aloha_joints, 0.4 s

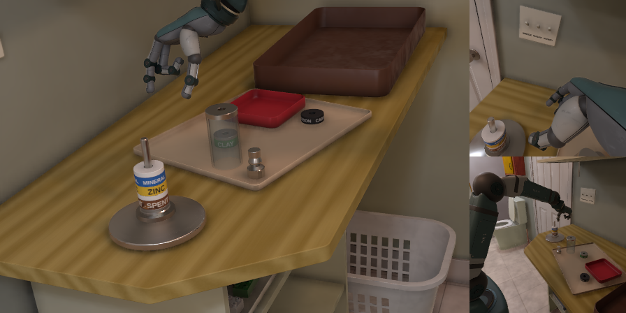R joints -7 21 91 23 42, 703 117 196, 20 43 -88, 91 -42 0, 39, tips 15 10 124, 15 84 126, 6 44 74. Torso joints 530. Base. Camera 374 1159 565, 20 -89 -42, -98 -17 -10
[-0.128, 0.360, 1.585, 0.409, 0.729, 0.41, 0.015, 0.010, 0.124, 0.015, 0.084, 0.126, 0.006, 0.044, 0.074, 0.530, 0.000, 0.000, 0.000]

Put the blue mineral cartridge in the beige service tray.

[-0.246, 0.463, 1.462, 0.420, 0.733, 0.41, 0.015, 0.010, 0.124, 0.015, 0.084, 0.126, 0.006, 0.044, 0.074, 0.530, 0.000, 0.000, 0.000]
